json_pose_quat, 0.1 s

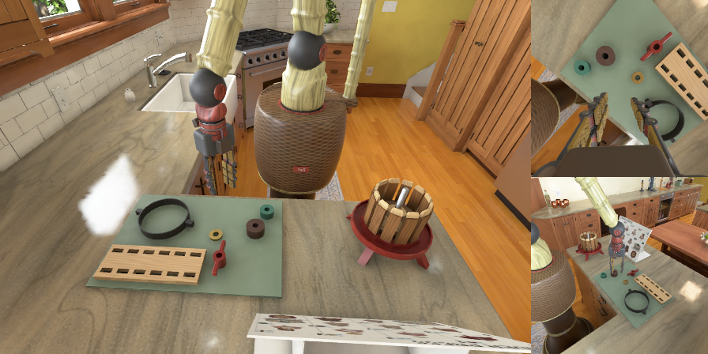R 435 -261 160, 0 2 -100, 70 -71 -1, 46. Base. Camera 1028 -127 653, -79 -1 -62, -2 100 1
{"arm": {"position": [0.435, -0.261, 0.160], "rotation": [0.007, -0.926, -0.378, -0.003], "gripper": 0.046}, "base": [0.000, 0.000, 0.000]}

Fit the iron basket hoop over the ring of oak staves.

{"arm": {"position": [0.431, -0.327, 0.145], "rotation": [-0.001, -0.975, -0.224, 0.002]}}
